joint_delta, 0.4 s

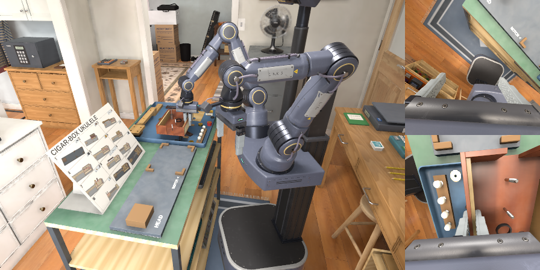R joints -6 23 -9 114 -23 45 -56, 394 -230 934, 0 0 -100, 94 -34 0, 12. L joints 7 -10 6 102 -20 88 16, 302 328 1151, 0 0 -100, 30 -96 0, 110. Torso joints 520. Base. Camera 480 1031 1606, -11 -85 -51, -99 14 -2

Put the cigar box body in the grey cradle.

R347563522495512500673488 L500501500501500498501500
